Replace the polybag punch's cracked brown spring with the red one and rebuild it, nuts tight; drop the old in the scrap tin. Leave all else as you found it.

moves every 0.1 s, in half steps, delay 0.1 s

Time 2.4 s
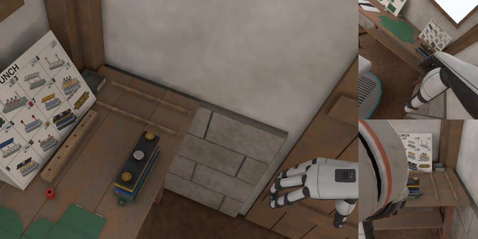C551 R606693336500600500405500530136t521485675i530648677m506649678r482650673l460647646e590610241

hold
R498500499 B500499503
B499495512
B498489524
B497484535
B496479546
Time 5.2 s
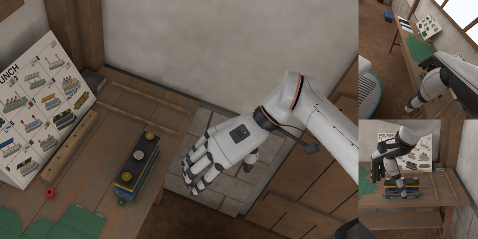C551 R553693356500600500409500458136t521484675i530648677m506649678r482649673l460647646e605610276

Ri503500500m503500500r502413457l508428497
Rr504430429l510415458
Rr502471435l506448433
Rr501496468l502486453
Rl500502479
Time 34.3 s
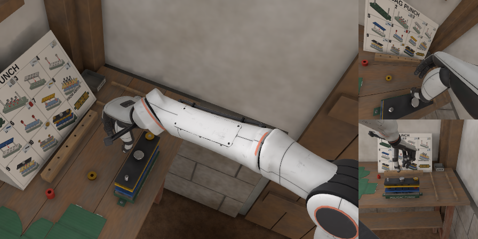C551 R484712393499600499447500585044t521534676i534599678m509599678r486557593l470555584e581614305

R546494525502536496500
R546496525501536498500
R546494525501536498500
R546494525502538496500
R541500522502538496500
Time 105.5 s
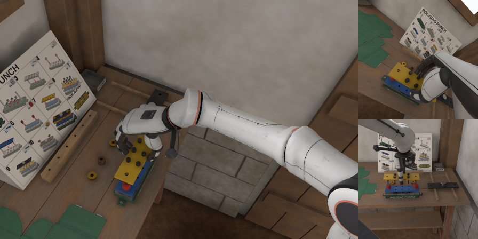C551 R497717387499600500407499536052t521528676i534601678m509601678r486561579l469560572e589612304

R500512500
R501506498
hold
hold
hold
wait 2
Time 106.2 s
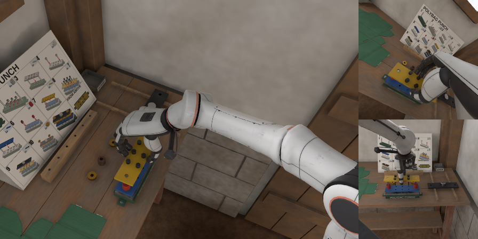C551 R497720387499600500407500536052t521528676i534601678m509601678r486561579l469560572e588613305

hold
R501512498
R501528498
R503530499
R501522498
R502518496
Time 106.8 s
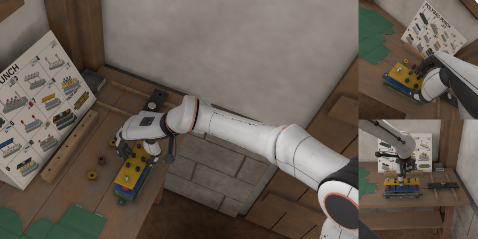C551 R497726387499600499407500536052t521528676i534601678m509601678r486561579l469560572e586613307

R502516496
R501506498
hold
hold
R503496499
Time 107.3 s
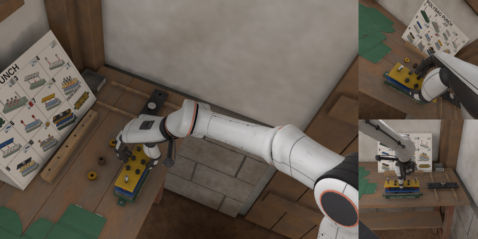C551 R497729387499600499407500536052t521528676i534601678m509601678r486561579l469560572e585614309

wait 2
R501498498t501517497i499492499m500492498
Rt500503500i500499500m500499500
Rt500499500i500501500m500501500
Rt500499500i500501500m500501500
Rt500499500i500502500m500502500
Rt500498500i500502500m500502500
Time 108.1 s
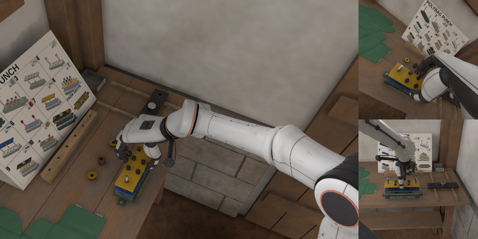C551 R497729387499600500407499536057t521525677i534604678m509604678r486561579l469560572e586614309

Rt500494500i500507500m500507500r500498503l501498503
Rt500495500r500498505l500498504
Rt500498500r500496506l501497508
Rt500501500r500498508l500499505
R501490498i500501500m500501500r500500506l500500504
R501470498r500500506l501500502
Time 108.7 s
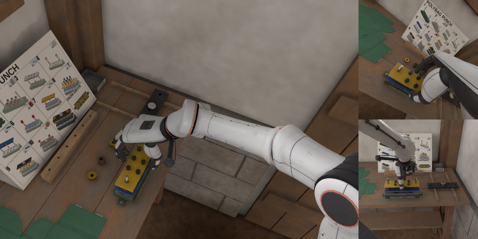C551 R497729387499600500407499536068t521521677i534610678m509611678r486557587l469557580e586614309

R500446504t500499500i500501500m500501500r500500503l501500502
R502428514i500501500m500501500r500500503l501500502
R506426536l500499502
R512450567500500500500r500500501
R517472590l500499501
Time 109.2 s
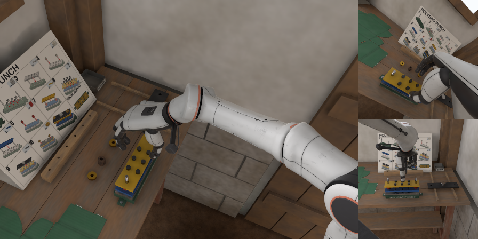C551 R498715391499600500407499536070t521521677i534612678m509612678r486558594l470556583e588613306

R516484592501500503500
R512486582l501500501
R509490559
R506494536502502501500
R505496513
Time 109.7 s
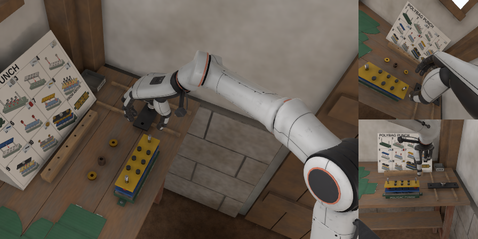C551 R501710413498600500407498536070t521521677i534612678m509612678r486557594l470556584e584618319

hold
hold
R499498497
hold
R500500500
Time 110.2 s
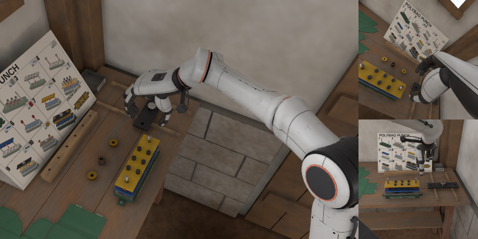C551 R502709415498600501407498537070t521521677i534612678m509612678r486557594l470556585e584618319

R502508516
R504518537
R506530562
R507540579
R509548589
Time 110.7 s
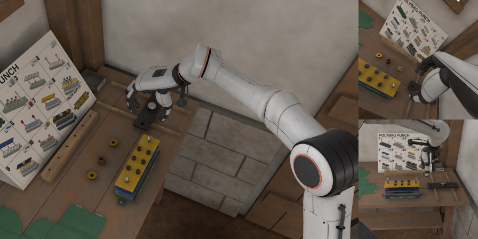C551 R503714425498600501407498537070t521521677i534612678m509612678r486557594l470556585e582622326

R507552593
R507550588
R507546584
R506536566
R504526545
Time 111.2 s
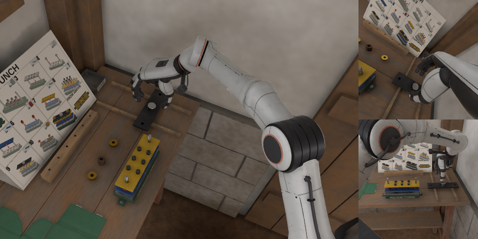C551 R505728449498600500407499536070t521521677i534612678m509612678r486557594l470556585e577639347

R501510522
R499500506
hold
hold
R500518500
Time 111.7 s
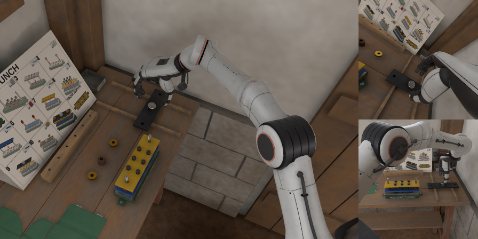C551 R505731454498600501407498537070t521521677i534612678m509612678r486557594l470556585e577645352

R499540502500498500500
R497554501
R498552499
R500542496502500501500
R502530496
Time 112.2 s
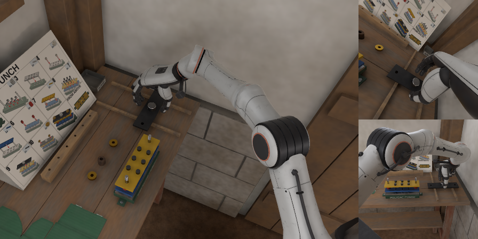C551 R505743455498600500407498536070t521521677i534612678m509612678r486557594l470556585e576649355

R501512498
hold
hold
R502498496500502500500
R504498495500504500500t500503500i500497500m500497500
R504498495t500505500i500495500m500495500
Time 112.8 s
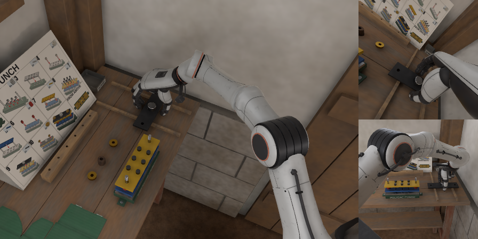C551 R505745454498600501407497536070t521521677i534612678m509612678r486557594l470556585e576649355

Rt500505500i500495500m500495500
Rt500505500i500495500m500495500
Rt500504500i500495500m500499500
Rt500504500i500501500
Rt500504500i500502500
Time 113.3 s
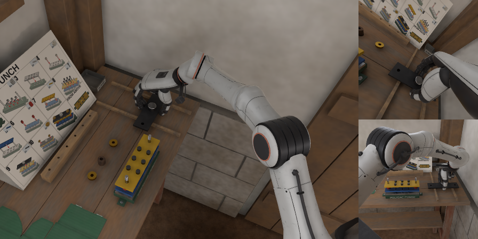C551 R506745454498600501407497538057t521527677i534605678m509606678r486557594l470556585e576648355

Rt500504499i500496499m500497499r500500499
Rt501513498i499490499m500492498r500500496l500500497
Rt502522495i499487498m500488497l501500496
R501494498t502524495i499487498m500488497r500500496l501501496
R501482498t502525495i499487498m500488497r500500496l501501496
R500466496r500500496
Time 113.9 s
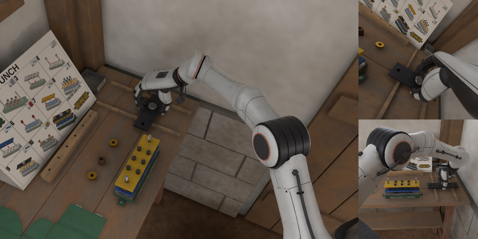C551 R506745454498600501407498538052t522530676i534603678m509604678r486557589l470556580e576648355

R498440490t502525494m499488497r499501496l500501497
R498416479r499501496l500501497
R496402463
R496404450i498487497r500501496l500501497
R493410436
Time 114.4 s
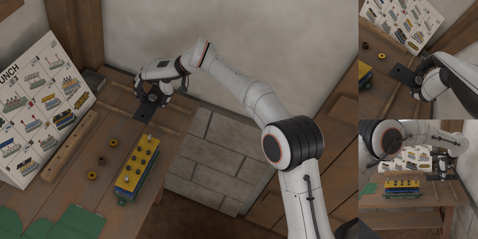C551 R505726448497600501407497538052t522530677i534603678m509604678r486558583l470558575e578640348

R492424424
R488454407r500502498l500501498
R489482395
R488496388
R490496389498498499500
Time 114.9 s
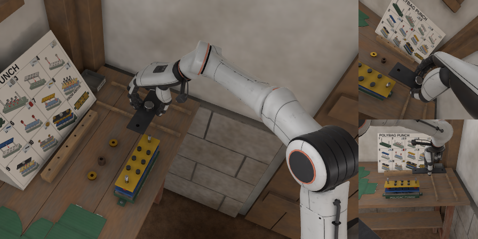C551 R502714425497600502407497538052t522530677i534603678m509604678r486560579l469560572e582624329

R488496388
R488498392
R489498395
R492498405
R494498425
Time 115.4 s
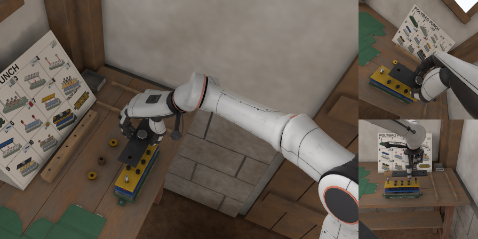C551 R499714396497600502407497537052t522530677i534603678m509604678r486560579l469560572e587614309

R496500450498498499500
R498500475
hold
hold
hold
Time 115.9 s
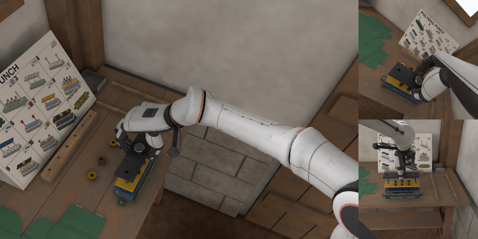C551 R498714387497600501407497537052t522530677i534603678m509604678r486560579l469560572e590612302

hold
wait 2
R501504498
R502510496
R502514496
R501510498
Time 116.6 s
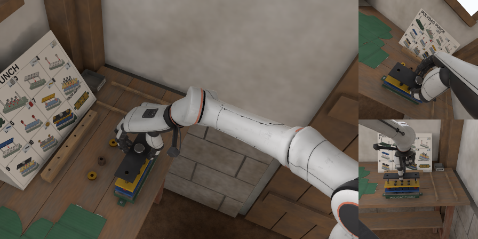C551 R498716387498600501407497536052t522530677i534603678m509604678r486560579l469560572e590612303

hold
R503500499
hold
Rt501525495r499501500
hold
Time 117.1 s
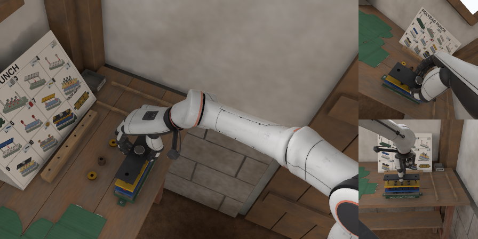C551 R498718387497600501407497537052t522530677i534603678m509604678r486561579l469560572e589612304

hold
R501496498
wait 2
R501508498
R501518498
R501524498
R501520498
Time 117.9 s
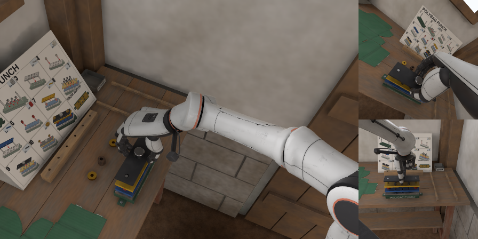C551 R498720387497600501407497537052t521530677i534603678m509604678r485561579l469560572e589612304

R501516498
R501510498
R501504498
hold
hold
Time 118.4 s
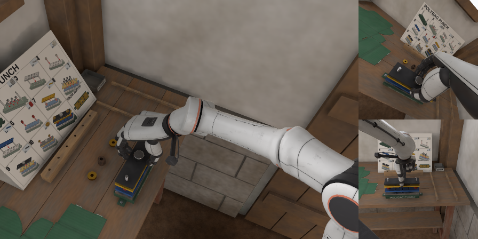C551 R498725387497600501407497537052t521530677i534603678m509604678r485561579l469560572e588613306

R502498496t500519496i499490498m500491498
Rt500506499i500497499m500497499
R501498498t500499500i500501500m500501500
Rt500499500i500501500m500501500
Rt500499500i500502500m500502500
Rt500498500i500502500m500502500
Rt500494500i500505500m500505500r500499502l500499502
Rt500493500i500505500m500505500
Rt500496500m500503500r500497508l501497507
Rr500498506l502496506
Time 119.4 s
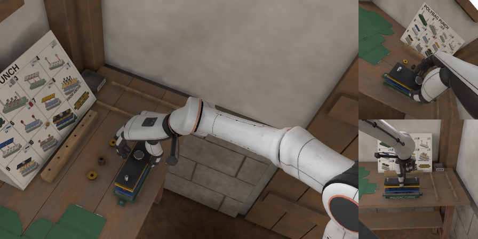C551 R498724387497600501407497537066t521522677i534610678m509610678r486560581l468559573e588613306

R501496498l501498507
R501478498r500500503l501500505
R496458498t500504500i500497500m500497500r500499507l501500505
R476444494t500510500i500492500m500491500
R452448490499500497500t500512500i500488500m500488500
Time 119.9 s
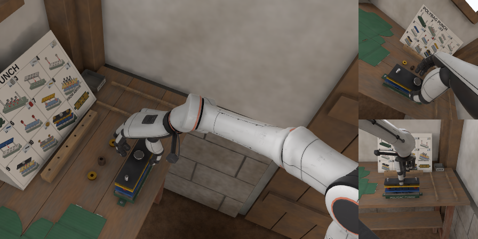C551 R497720387497600501407497537067t521522677i534610678m509610678r486557591l470555584e589612305

R427468488t501506499i500497500m500497499r500501500l500500499
R411492485t502523495i499489498m500489497r500501497l500501497
R403504482501500498500t500502500i500497500m500497500r500500501l501500500
R405508482t500509498i499493499m500494499r500500499l501500500
R421532485t499491502i500502501m500503501r500500502l500500501
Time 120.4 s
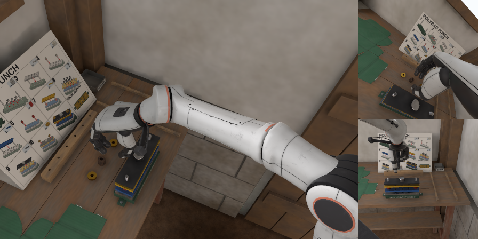C551 R477714384500600500407500537031t522543674i533596677m509595677r486557592l470556583e580615308

R444560488r500500501l500500501
R465578491499500502500i501503501
R480580496
R492562499
R497540497
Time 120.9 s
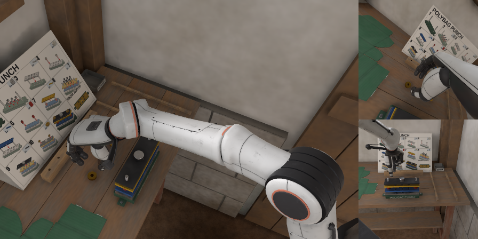C551 R463729381501600499407501536042t521535676i534598678m509598677r486557594l470555585e568622315

R499518497
hold
hold
hold
R503498499
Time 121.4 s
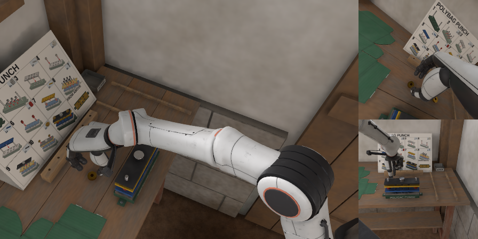C551 R462735381500600500407500537042t521535676i534598678m509598677r486557594l470555585e566623316

hold
R504498500
hold
hold
hold
R501516498
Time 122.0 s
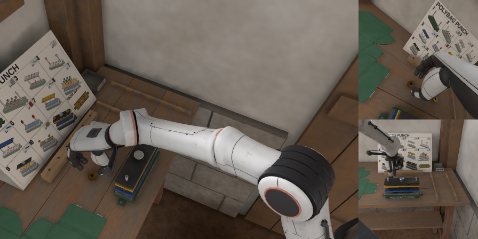C551 R462735381500600500407500537042t521535676i534598678m509598677r486557594l470555585e566623316

R501532498
R501542498
R501538498
R502534496
R501522498
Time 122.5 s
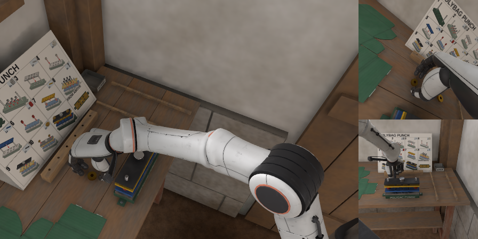C551 R462745381500600499407501537042t521535676i534598678m509598677r486557594l470555585e563625318

R503508499
hold
R503500499
hold
Rt500503500i500496499m500498500
Rt500505500i500494500m500496500
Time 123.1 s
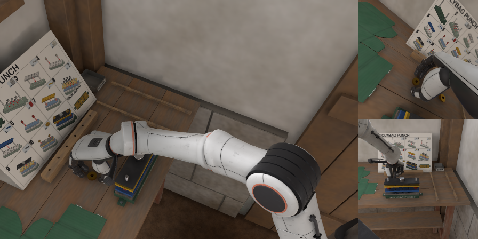C551 R462746381500600500407500537042t521535676i534598678m509598677r486557594l470555585e562626319

Rt500505500m500496500
Rt500505500i500496500m500496500
Rt500504500i500494500m500496500
Rt500504500m500496500
Rt500504500i500495500m500496500
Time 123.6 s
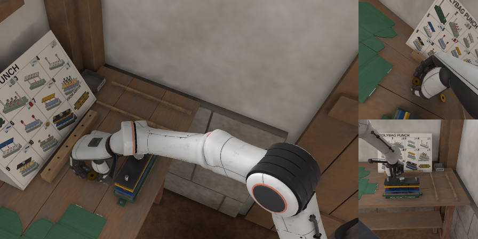C551 R462746381500600500407500537029t521541677i534591678m509592678r486557594l470555585e562626319

Rt500504500i500494500m500496500
Rt500504500i499494500m500496501
Rt500499500i499499500m500496501
Rm500495500
Rt500506499i499494499m500499499r500500499l500500499
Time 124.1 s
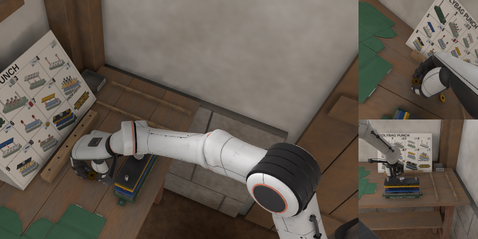C551 R462746381500600500407500537021t521544677i534586679m509586679r486557594l470555585e562626319

Rt501513497i499492498m500498498r500500496l501501497
Rt501518495i499490497m500496497l501501496
R501500498t502517495i498489496m500494497r500500496l501501496
R502492496r500500496l501501496
R502478496r500500496
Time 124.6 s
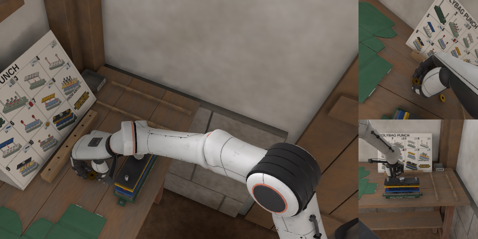C551 R462746381500600500407500537018t520546676i534585679m509585677r486557590l470556581e562626319

R503456499r500501496l500501497
R503440499r500501496l500501497
R507418499500498500500
R513402495t503516496r499501496l500501497
R522394490500498500500
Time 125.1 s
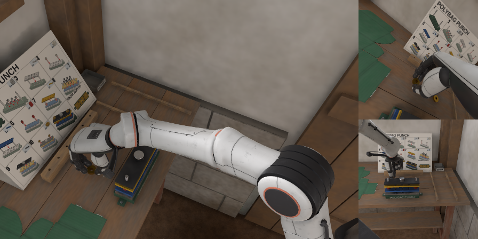C551 R462734381500600500407500536017t520546676i534585679m509585677r486558584l470558576e567622315

R533404484501494498500
R558436473499490497500r500502498l500501499
R584472463498484499500
R595492459498482499500
R590498459498484499500
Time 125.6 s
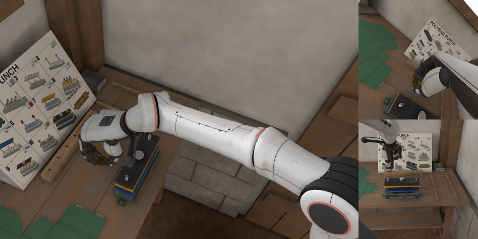C551 R475714375499600501404499529018t521546677i534585679m509585677r486560580l469560573e581614305

R566502468499488497500
R543504477497492497500
R522504490
hold
R501500498
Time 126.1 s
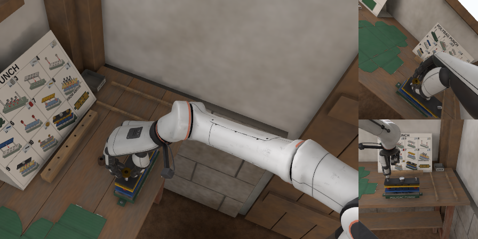C551 R490714368499600501402499520018t521546677i534585679m509585677r486560580l469560573e591611298

hold
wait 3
R501500498
hold
hold
Rt504516495r500501499
